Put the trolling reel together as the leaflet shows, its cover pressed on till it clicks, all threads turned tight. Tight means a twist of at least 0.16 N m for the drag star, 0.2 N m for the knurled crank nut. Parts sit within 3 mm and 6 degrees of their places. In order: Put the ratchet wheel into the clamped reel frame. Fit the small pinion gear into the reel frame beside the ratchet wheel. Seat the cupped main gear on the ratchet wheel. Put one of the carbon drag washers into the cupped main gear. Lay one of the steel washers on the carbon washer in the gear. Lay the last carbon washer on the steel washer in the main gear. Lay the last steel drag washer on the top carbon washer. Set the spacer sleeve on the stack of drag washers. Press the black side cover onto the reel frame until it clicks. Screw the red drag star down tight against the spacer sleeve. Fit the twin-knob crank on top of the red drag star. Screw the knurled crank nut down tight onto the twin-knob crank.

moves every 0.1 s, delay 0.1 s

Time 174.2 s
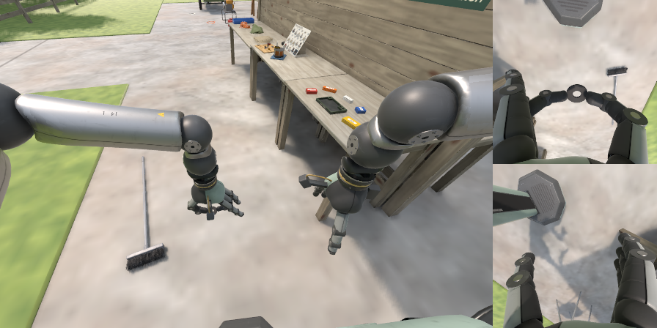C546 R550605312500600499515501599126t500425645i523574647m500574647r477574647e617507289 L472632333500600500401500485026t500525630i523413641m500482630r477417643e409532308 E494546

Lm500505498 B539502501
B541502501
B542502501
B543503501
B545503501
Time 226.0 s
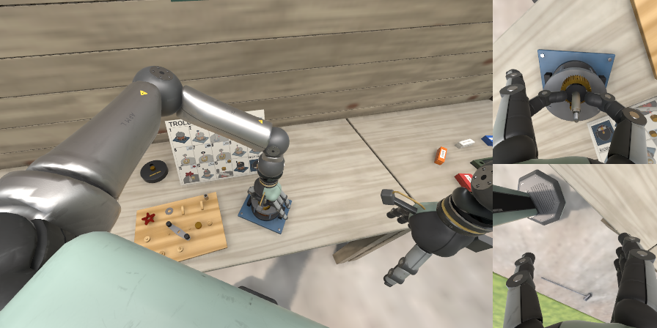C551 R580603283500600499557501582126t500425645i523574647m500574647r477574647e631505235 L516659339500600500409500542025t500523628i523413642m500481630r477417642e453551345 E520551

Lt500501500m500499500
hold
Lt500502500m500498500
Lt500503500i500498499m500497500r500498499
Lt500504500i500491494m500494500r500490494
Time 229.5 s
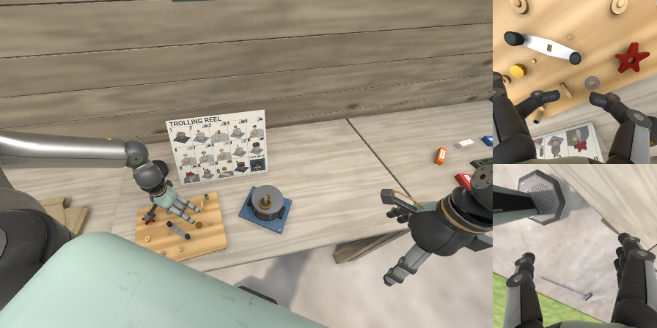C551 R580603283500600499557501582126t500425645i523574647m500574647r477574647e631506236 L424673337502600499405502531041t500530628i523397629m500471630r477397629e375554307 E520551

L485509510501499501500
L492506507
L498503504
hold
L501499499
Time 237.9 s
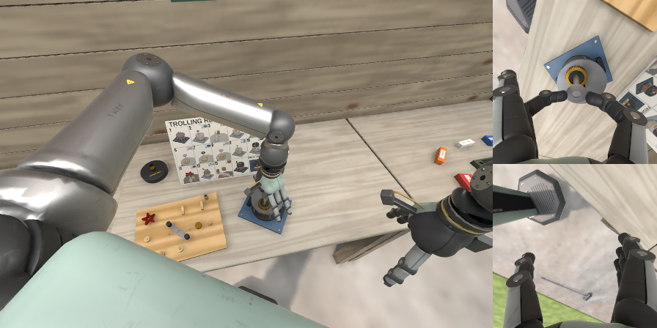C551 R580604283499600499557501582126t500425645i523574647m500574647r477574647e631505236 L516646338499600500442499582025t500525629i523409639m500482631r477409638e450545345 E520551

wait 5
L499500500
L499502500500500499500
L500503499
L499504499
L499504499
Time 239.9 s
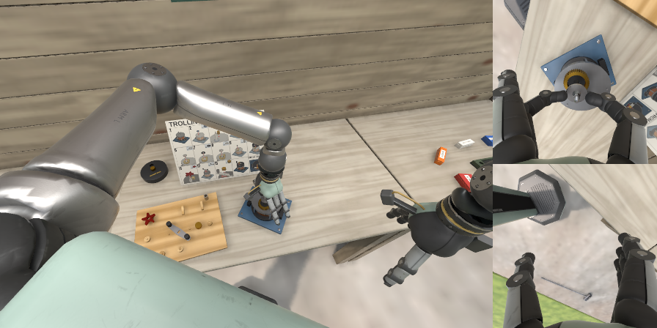C551 R580604283500600499557501582126t500425645i523574647m500574647r477574647e631505236 L516653338500600500442500582025t500524629i523409639m500482631r477409638e451549345 E520551

L499505499
L499505499
L499505499
L499505499
L499505499e504501500
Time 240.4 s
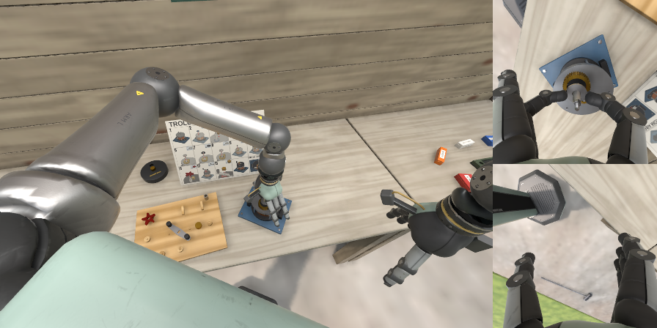C551 R580604283500600499557501582126t500425645i523574647m500574647r477574647e631505236 L516656338500600500442500582025t500524629i523409639m500482631r477409638e451552345 E520551

L499505499
L499504499
L499504499
L499503499
L499502499t500498499m500503499
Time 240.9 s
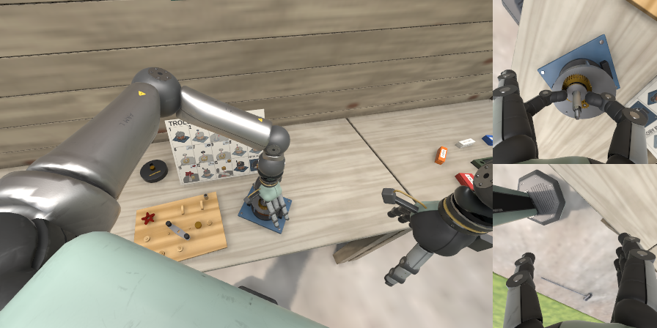C551 R580603283500600500557501582126t500425645i523574647m500574647r477574647e630505235 L516658338500600500442500582025t500524629i523409639m500482631r477409638e452552345 E520551

Lt500501500m500501500
L499500499m500499500
hold
Lt500502500i500499499m500497500r500499499
Lt500505500i500494495m500493500r500494495
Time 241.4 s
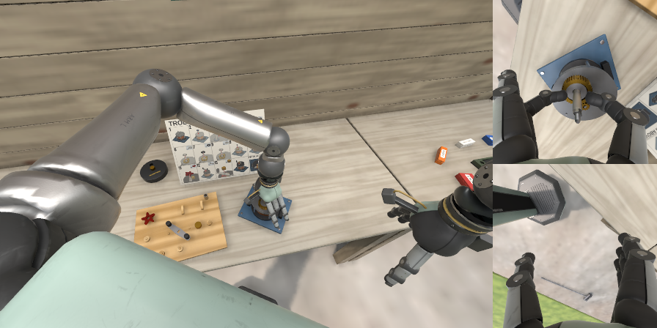C551 R580603283500600499557501582126t500425645i523574647m500574647r477574647e630505235 L516659338500600500442500582026t500525629i523409639m500481631r477409638e452552345 E520551

Lt500504500i500492494r500492494
Lt500502500i500491493m500495499r500491493
Li500493494r500494495
Lr500496497
Li500497497
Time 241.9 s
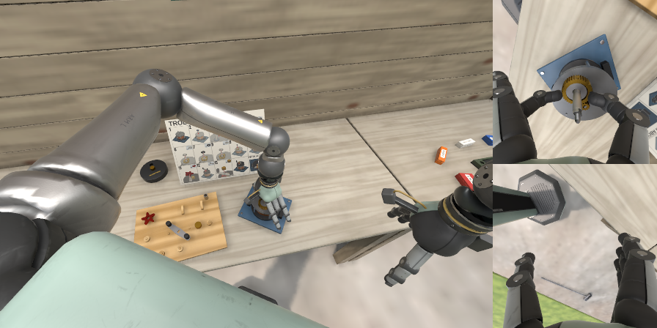C551 R580603283500600499557501582126t500425645i523574647m500574647r477574647e630505235 L516659338500600500442500582036t500528629i523400632m500474631r477400631e452552345 E520551

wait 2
Lr500499499
L499498500
L499496500
L499494499
L499493499
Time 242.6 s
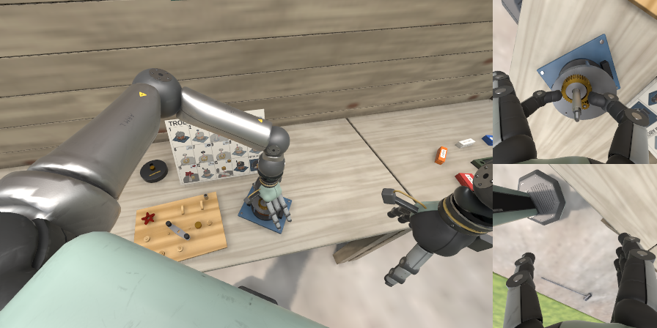C551 R580603283500600499557501582126t500425645i523574647m500574647r477574647e630505235 L516658339500600500442500582036t500528629i523401632m500474630r477397629e452552345 E520551

L499493499
L499494499
L499494499
L498493500
L498493500
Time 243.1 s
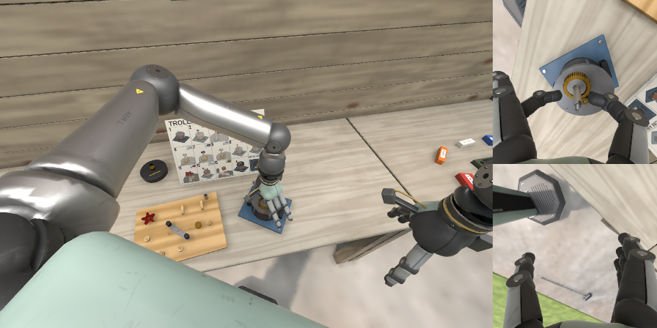C551 R580603283500600499557501582126t500425645i523574647m500574647r477574647e630505235 L516655338500600500442500582036t500528629i523401632m500474630r477397629e452550345 E520551

L499495499
hold
hold
hold
Lt500501502m500498502
Lt500511511m500488511
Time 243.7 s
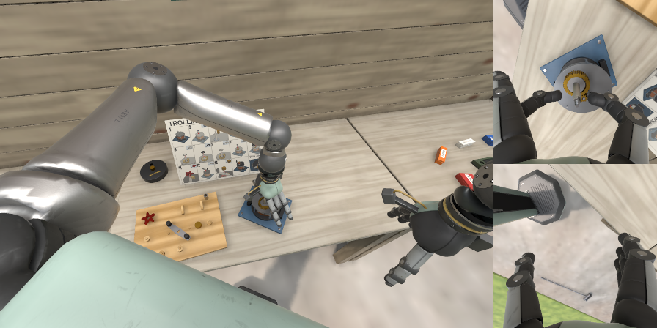C551 R580603283500600499557501582126t500425645i523574647m500574647r477574647e630505235 L516653338500600500442500582036t500528629i523401632m500474631r477397629e451549345 E520551

Lt500529517m500471517
Lt500539514m500464514
Lt500534507i500497497m500468506
Lt500522501m500478500
Lt500513498
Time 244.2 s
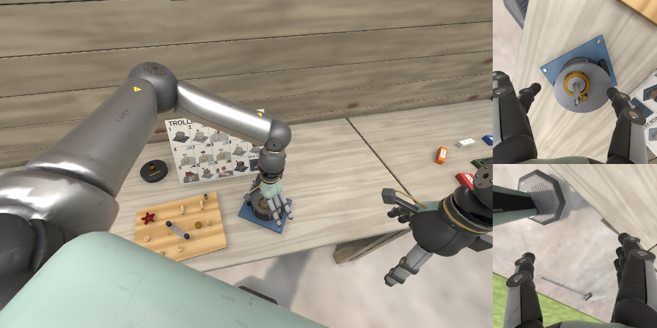C551 R580603283500600499557501582126t500425645i523574647m500574647r477574647e630505235 L516653338500600500442500582115t500566647i523401632m500434648r477397629e451549345 E520551

Li500497498
hold
L497499500t500495500i500497497m500504500
L495500501499501500500t500491500i500498498m500508500
L490501502499502500500t500489500m500510500
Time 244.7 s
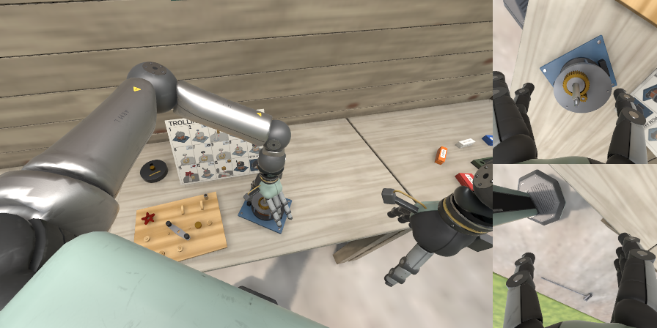C551 R580603283499600499557501582126t500425645i523574647m500574647r477574647e630505235 L515653339500600500442500582126t500572645i523399630m500429647r477397629e451549345 E520551

L485502504500504500500t500490499m500510499
L479503506500505500500t500492499m500510499
L472505508499506500500t500494500m500511500
L468506509499507500500t500495500m500511500e474499499
L466507509500508499500t500494500m500512500e471498498
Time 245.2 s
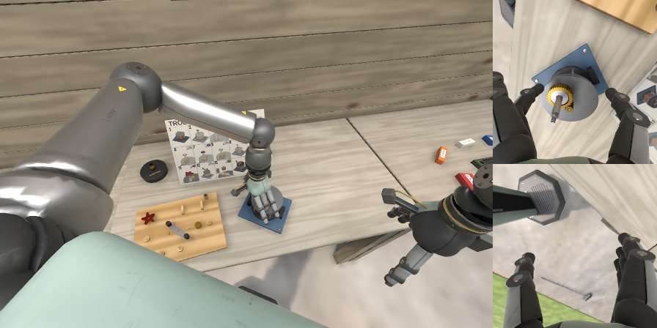C551 R580603283499600499557501582126t500425645i523574647m500574647r477574647e630505235 L505656342499600498450501586097t500559645i523398629m500445646r477397629e442549345 E520551

L465507510500509499500t500493500m500512500e471497497
L465507510499509500500t500492499m500512500
L465507510499508500500t500492499m500512500
L466508510499508500500t500492500m500512500
L466508509499508500500t500491500m500512500
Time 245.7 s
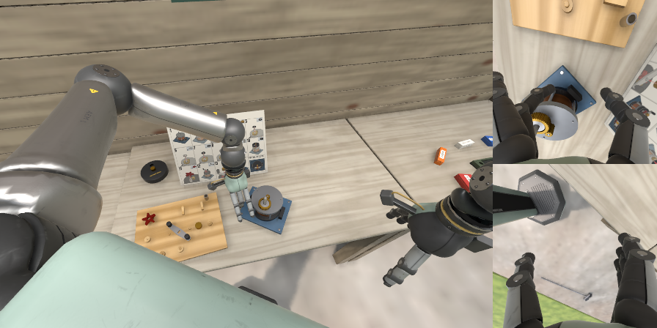C551 R580604283500600499557501582126t500425645i523574647m500574647r477574647e631506236 L487661347500600497464503593070t500550645i523398629m500462646r477397629e427549343 E520551

L466507510500508500500t500491500m500512500
L466508510500508500500t500491500m500506500
L468508509500508499500t500491500m500505500
L471508508499507499500t500490500m500504500e480505492
L474507507499506500500t500488500e484508493
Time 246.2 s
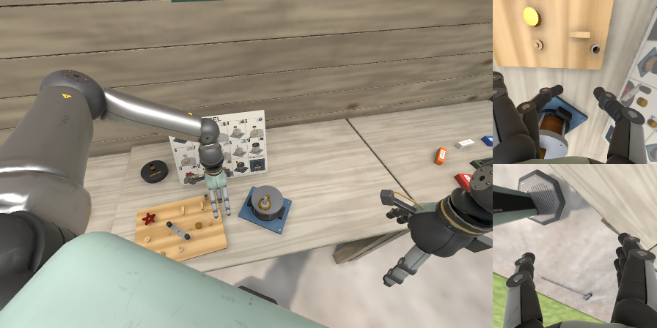C551 R580604283500600499557501582126t500425645i523574647m500574647r477574647e631506236 L469666352500600496479504598047t500538645i523398629m500474647r477397629e413550339 E520551

L477507506500505500500t500488500m500502500
L479507505500505500500t500498499m500504499r500501501
L483506504500504500500t500496499i500505504m500509498r500505504
L486506504500503500500t500498500i500499500m500499500r500500499
L489506503500503500500t500499500m500499500r500499499
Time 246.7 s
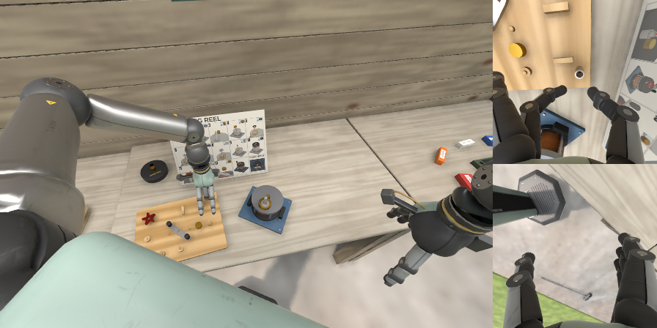C551 R580603283500600499557501582126t500425645i523574647m500574647r477574647e631505235 L458669356500600495488505599030t500529644i523400631m500481645r477400631e405552335 E520551

L492505501t500496499i500500501m500502499r500500501
L494504501500501500500t500498500i500499499m500498501r500498499
L497503500t500499500m500500501
L499502499t500497499i500501501m500504499r500501501e501504500
Lt500499501i500496496m500498501r500499499e499505499
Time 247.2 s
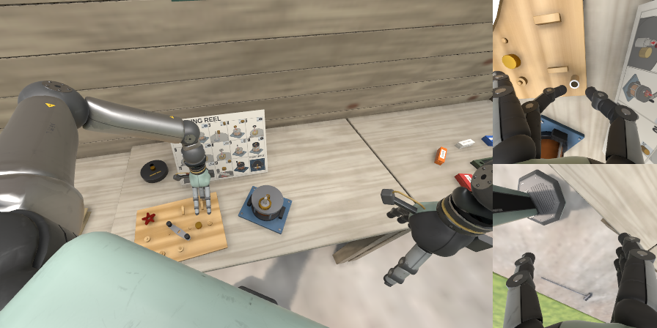C551 R580603283500600499557501582126t500425645i523574647m500574647r477574647e631505235 L455672357500600494491506599029t500526644i523401632m500479646r477398630e404553334 E520551

Li500496496
Lr500499499
Li500496496
Li500496496m500499500
Li500496496
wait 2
L501499499
hold
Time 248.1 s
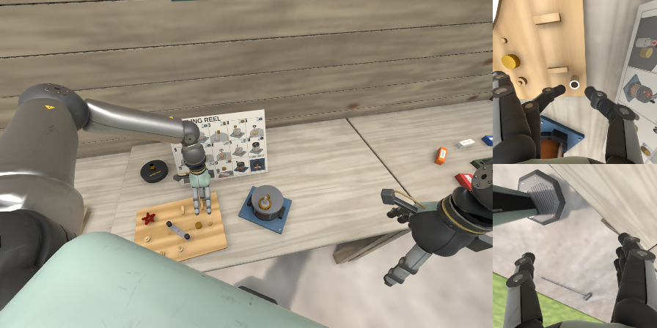C551 R580603283500600499557501582126t500425645i523574647m500574647r477574647e631505235 L455672357500600494490506599030t500525645i523401632m500477647r477399630e403554334 E520551

hold
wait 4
L499503497501500500500
L499508497502500500500
L499512497
L499513498t500498500i500497497m500503500
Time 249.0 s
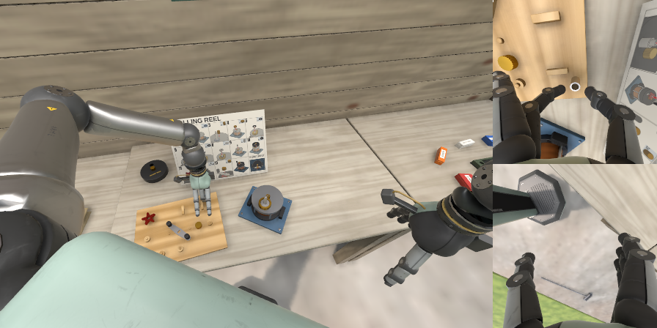C551 R580603283500600499557501582126t500425645i523574647m500574647r477574647e631505235 L455675356500600496490504599030t500525645i523401632m500477647r477399630e403555334 E520551

L500509499t500494500m500506500
L500506499
Lt500494500m500506500
Lt500494500i500496496m500506500
Lt500494500m500506500
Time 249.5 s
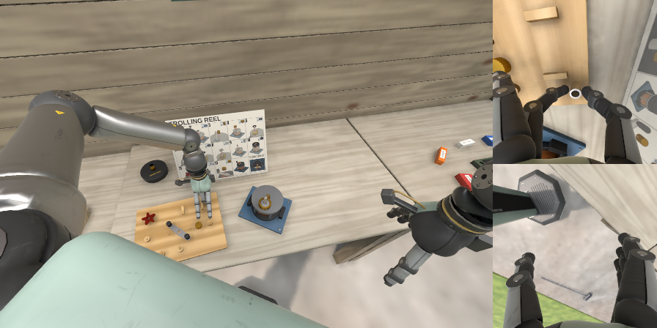C551 R580603283500600499557501582126t500425645i523574647m500574647r477574647e631505235 L454679356500600496490504599018t500519645i523402633m500484647r477399630e405558334 E520551

Lt500497500m500506500
Lt500496498i500496497m500507497r500499499
Lt500493497i500499499m500513494r500502502
Lt500489495i500503502m500517491r500506505
Li500507505r500508506
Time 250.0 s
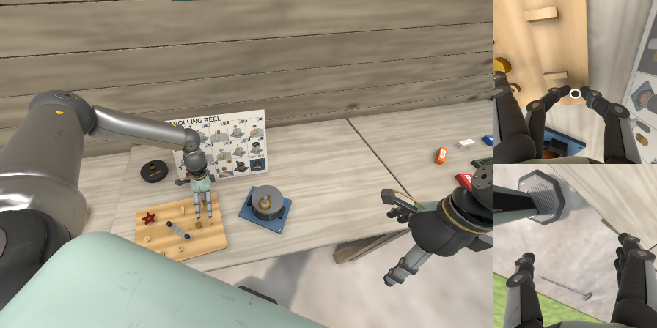C551 R580603283500600499557501582126t500425645i523574647m500574647r477574647e631505235 L454679356500600496490504599013t500517645i523401632m500487647r477400632e405558334 E520551

Lt500488495i500506505m500516493r500508506
Li500507505r500506505
Li500507504m500517493r500507504
hold
L500498499t500489496i500507504r500502501
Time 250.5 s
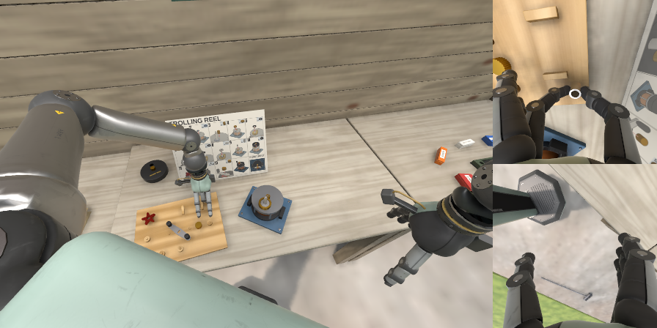C551 R580603283500600499557501582126t500425645i523574647m500574647r477574647e631505235 L454679356500600496490504599012t500516645i523411640m500487647r477412640e405558334 E520551

L500491499i500507504r500497498
L501481499
L506467498500501500500i500506503
L512455495500503501500e499478501
Re500499502 L524452491500505501500e508476505
